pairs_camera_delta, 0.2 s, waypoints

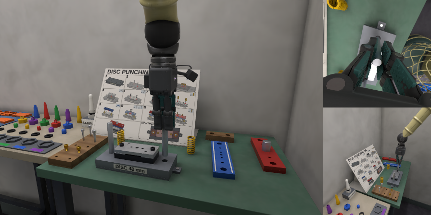R 8 40 541, 2 97 25, -29 25 -92, 11. Base. Camera 1114, 0 -97 -24

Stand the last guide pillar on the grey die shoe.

position x=+0 y=+6 z=+1 rotation rx=-0.2 ry=-0.9 rz=+0.0 grip=-11 | base forward=+0 left=+0 turn_left=+0.0
